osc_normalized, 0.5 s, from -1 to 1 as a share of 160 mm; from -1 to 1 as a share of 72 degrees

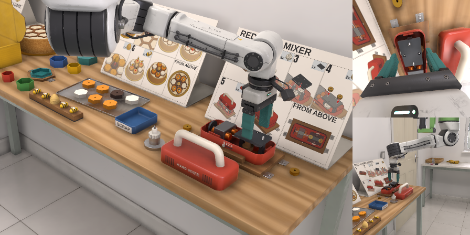R 817 -79 98, 0 -1 -100, -100 -2 0, 74. Base. Camera -161 -636 722, 67 57 -48, 66 -75 3

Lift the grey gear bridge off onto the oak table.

[0.000, 0.016, -0.112, 0.000, 0.000, 0.000, -0.57, 0.000, 0.000, 0.000]
